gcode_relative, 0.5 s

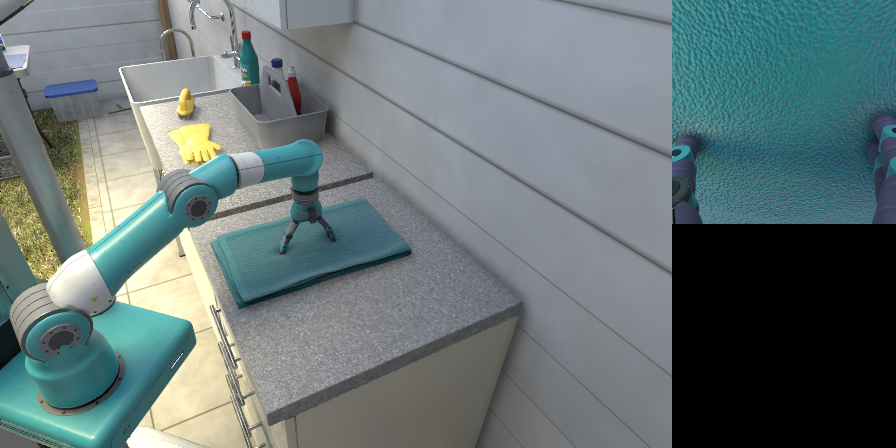R 335 455 895, 0 0 -100, 72 69 0, 106, tips 0 -64 122, 10 63 123, -10 63 123. Camera 671 -350 1578, -25 77 -58, 95 31 0

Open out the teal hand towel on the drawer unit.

G91 G1 X4.7 Y-14.5 Z-1.3 A0.2 B0.1 C16.5 S105.9
